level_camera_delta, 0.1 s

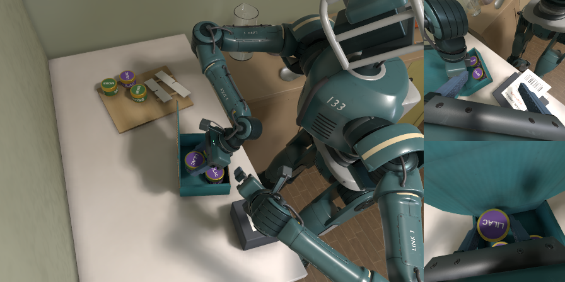R -17 865 559, -67 74 -4, -7 0 100, 58. L 141 787 438, 0 70 71, 72 49 -48, 110. Base. Camera 961, 3 80 59, 100 -4 0

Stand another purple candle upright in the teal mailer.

R494524499499500500488 L500500500
